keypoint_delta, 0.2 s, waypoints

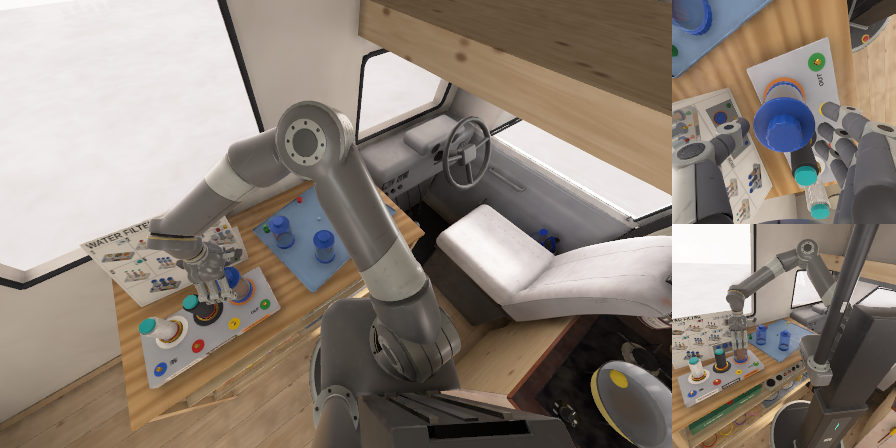R -361 705 252, 0 100 0, 20 0 -98, 94, tips 0 -60 176, 30 57 178, 0 58 178, -30 58 178. Base. Camera 898, 0 84 55, 100 0 0

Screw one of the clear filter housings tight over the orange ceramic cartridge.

R500500500505500481496500519t500511500i500488500m500488500r500487500 B500500500
